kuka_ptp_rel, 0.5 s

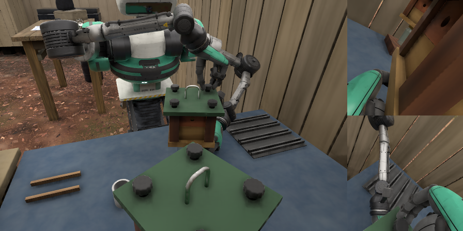R joints 117 16 -87 86 123 -67 -30, 440 121 257, 0 -1 -100, -15 99 -1, 19, tips 15 29 124, 24 63 126, 6 62 125, -10 40 61, -21 39 55. L joints 38 65 -58 117 125 -4 10, 474 63 58, -1 -95 -30, -100 1 0, 78, tips 15 2 124, 23 -91 126, 6 -91 126, -10 -43 56, -22 -42 51. Torso joints 197. Base. Camera 994 -168 513, -82 26 -51, 30 95 0

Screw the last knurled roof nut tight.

R: PTP_REL {A1 23.42, A2 -2.07, A3 -17.06, A4 15.91, A5 -22.45, A6 9.31, A7 78.19}
R: GRIP(3.9)
R: SET_ring({ring_x 0.2, ring_y 0.8, ring_z -3.2})
R: SET_little({little_x -1.0, little_y 1.1, little_z -2.2})
L: PTP_REL {A1 0.61, A2 0.28, A3 -0.47, A4 0.25, A5 -0.01, A6 0.20, A7 0.30}
L: GRIP(63.5)
SET_torso({t1 -1.3})
